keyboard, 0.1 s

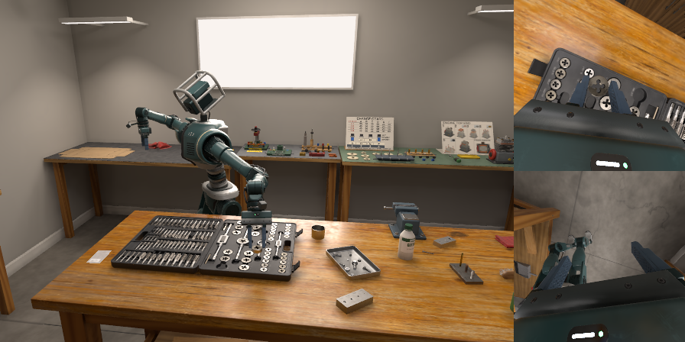R -698 516 2239, 0 100 -1, -43 1 90, 110. L -3 645 1199, 2 85 -52, -100 -1 -5, 36. Base. Camera 756, 0 29 96, 100 1 0

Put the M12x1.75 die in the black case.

L> a20 r1 e4 x10
